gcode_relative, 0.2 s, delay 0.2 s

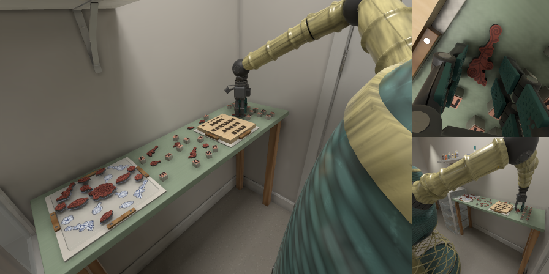R 733 -630 28, -1 0 -100, 38 -93 0, 42. Base. Camera 158 164 453, 64 -58 -51, -70 -71 -8

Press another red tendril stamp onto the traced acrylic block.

G91 G1 X-0.1 Y0.1 Z-1.7
